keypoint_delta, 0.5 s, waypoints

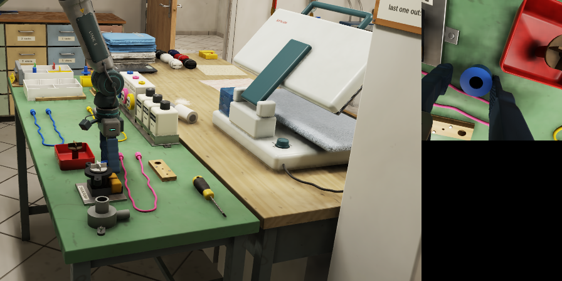R -260 623 1439, 0 100 0, -40 0 92, 72. Base. Camera 640, 3 35 94, 100 -8 0

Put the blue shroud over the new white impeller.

R500499501477501550521501448 B500500500
